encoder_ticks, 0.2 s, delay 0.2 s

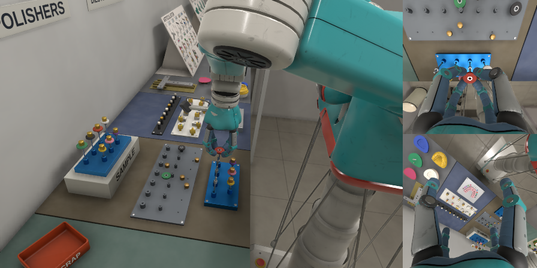R joints 113 73 -75 115 123 -97 -21, 355 -223 1182, 0 0 -100, 0 100 0, 126, tips 0 -73 123, 72 0 123, 0 72 123, -72 0 123. L joints 107 51 -106 120 -81 61 45, 373 148 951, 1 0 -100, 78 -63 1, 21, tips 0 17 123, 17 0 123, 0 -17 123, -17 0 123. Torso joints 453. Camera 293 676 1341, 20 -81 -55, -96 -26 4
3329,2874,1192,3357,3451,944,1808,126,0,-73,123,72,0,123,0,72,123,-72,0,123,3261,2625,847,3414,1127,2738,2560,21,0,17,123,17,0,123,0,-17,123,-17,0,123,453

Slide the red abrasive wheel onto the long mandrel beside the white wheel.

3329,2874,1192,3357,3451,944,1808,126,0,-73,123,72,0,123,0,72,123,-72,0,123,3253,2619,845,3408,1121,2734,2559,6,0,14,121,11,0,120,0,-12,121,-13,0,121,453
